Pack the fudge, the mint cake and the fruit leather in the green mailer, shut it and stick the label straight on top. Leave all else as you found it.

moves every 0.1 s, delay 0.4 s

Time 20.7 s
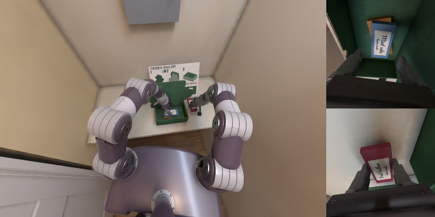C558 R562701385493591540403502477051e559588324 L509687366532594510500490599082e473578316

R475465467499473489500e483466472 L474479498513526516500e497489492
R464468471498472493500e482469475 L475479500513527515500e492484483
R457477480496471497500e484478486 L478480503513528513500
R453488490495470502500e486491499 L479481506512528512500
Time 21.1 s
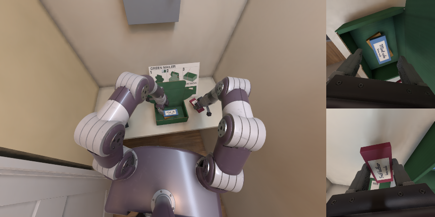C558 R567689375498592538415519451051e560577316 L499678363515597520536475590082e472568310

R450500499493470506500e489504511 L480481509512529512500
R449507506491470509500e489516521 L482481510511529512500
R449510508490471510500e489525524 L483481509511529511500
R449511509491471511500 L483481509511529510500
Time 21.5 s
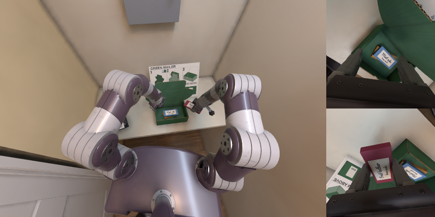C557 R551675363492594534449525418051e551563306 L488668364507593537577472557082e467560301

R454516507492474510500 L484483507510528511500
R463526505494480509500 L485484508510528511500
R476533503496487506500 L487486508509529511500
R490533501499494503500 L489488507507529512500
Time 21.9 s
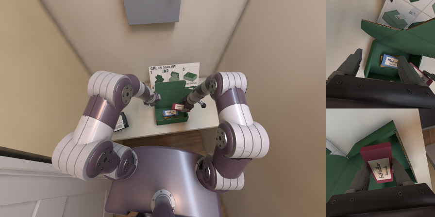C558 R529679366470595512488508401051e546573316 L480660368511586549597481513082e461555297

R498528500 L491490506506529513500
R501521499 L492493506506529513500
R501513498 L493495506505529513500
L494496506504528514500
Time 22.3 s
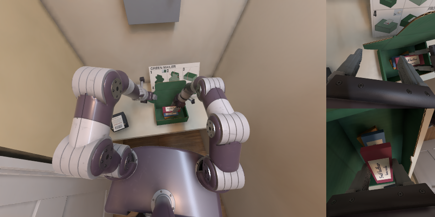C558 R515691368460592494514499401051e542589325 L474654372520582554594499467082e457551298

R500501499 L494497505504527514500
L494497505504527513500
L495498504503523512500
L497499503502517509500
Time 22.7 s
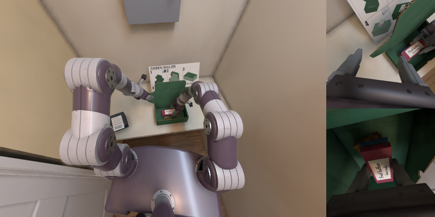C558 R515699368460591494515500401051e542594326 L471651375526582551573518434082e454549302

L499498502501510505500
hold
L500499498
hold
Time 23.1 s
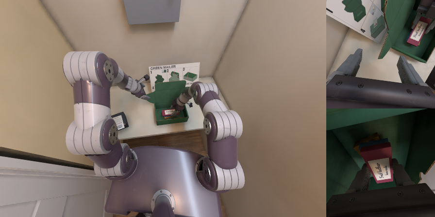C558 R515700368460591494515500401051e542594326 L468651377529585545537533413082e452548306

hold
R500499499500500500531
hold
hold
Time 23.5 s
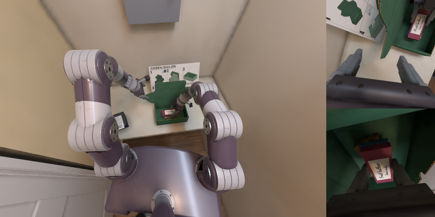C558 R515700368460591494515500401051e542594326 L468651378529586543527535411082e452548307

hold
R501493499
R501483499
R501471498501501501500
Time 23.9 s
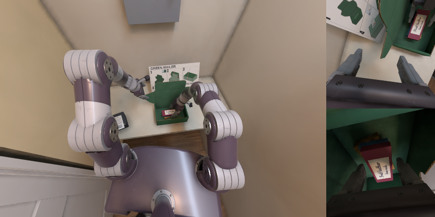C558 R515700368460591494515500401082e542594326 L468651378529586543527535411082e452548307

R502459497502502501500
R503451496504503502500
R505446495506504504500
R506443495507504505500
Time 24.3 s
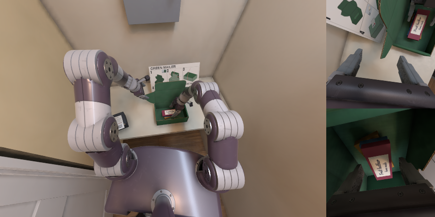C558 R515696368460591494514500401082e542591325 L468651378529586543527535411082e452548307

R506442496507503505500
R505442499507499505500
R502442502508492507500
R499442506509486509500
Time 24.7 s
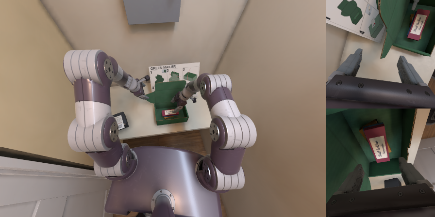C558 R517676367456590503509507401082e544574317 L468651378529586543527535411082e452548307

R497442512510482512500
R495449521509485515500
R494462531507493519500
R495474533504500519500
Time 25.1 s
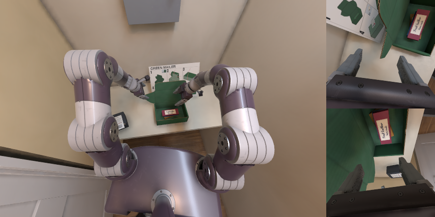C557 R518648367447584512513522403082e549557304 L468651378529586543527535411082e452548307

R496484527502503516500
R497491516501503510500
R499495506
hold
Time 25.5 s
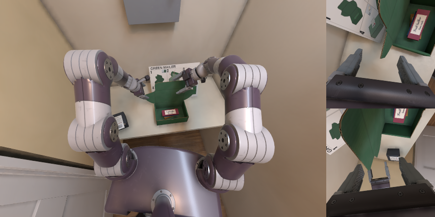C557 R517630376430571511522537410082e552558308 L468650378529586543527535411082e452548307

R500499499501500501500
hold
hold
R500507500500501500468
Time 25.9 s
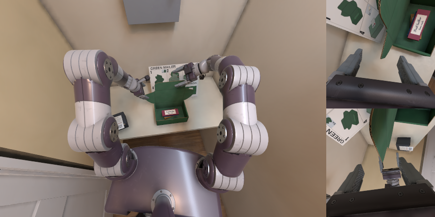C558 R515625383421559514514540410082e554563312 L468651378529586543527535411082e452548307

R500515500
R501520501
R501523501
R501520500
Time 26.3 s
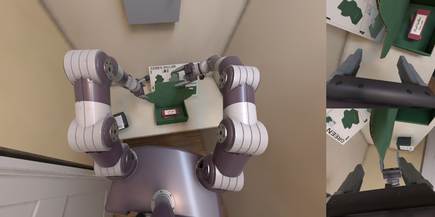C558 R515625384420559515513541410082e554563312 L468651378529586543528535411082e452548307

R500514499
R500507499
hold
hold
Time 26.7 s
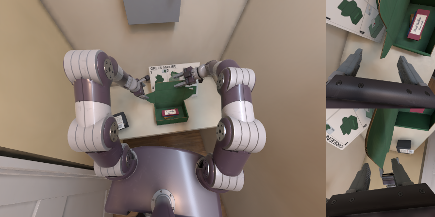C558 R516634385420559515513541410050e555567315 L468651378529586543527535411082e452548307

hold
R501501490502500500460
R502503482506500501460
R503504479514500502462e503495481 Le500501502
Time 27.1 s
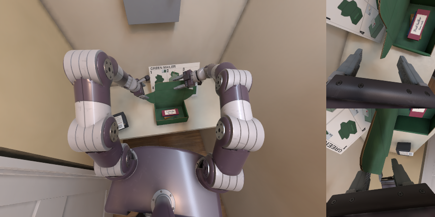C558 R516638385420559515513541410050e555569316 L468651378529586543527535411082e452548307

R503506479521500503500
R502506482525500504500
R502508485527500505500
R502509488528499505500
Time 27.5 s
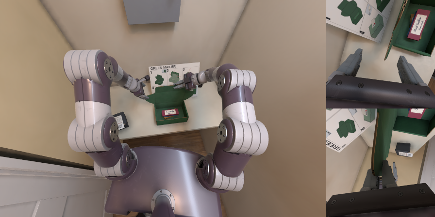C558 R516639380420557519512547413007e555567313 L468651378529586543527535411082e452548307

R502510489528500505500
R501511490526500505500
R502510491524500504500
R501507494518500503500
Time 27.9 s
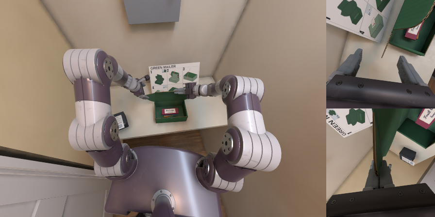C557 R517642373418542538509577436006e557567305 L468650378529586543527535411082e452548307

R501505496512500503500
R501502497506499502500
hold
hold
